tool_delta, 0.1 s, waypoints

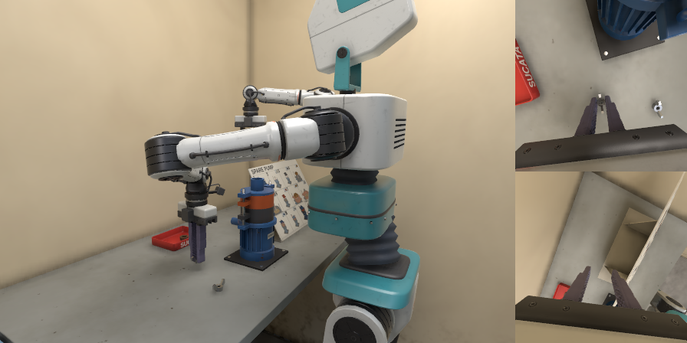R -29 154 1401, 0 100 0, 96 0 -28, 50. L -180 418 946, -1 100 0, 77 1 -64, 20. Base. Camera 457, 0 16 99, 100 -1 0

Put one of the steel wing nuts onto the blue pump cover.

R500500500500500500500 L511501474500500503480 B500500500
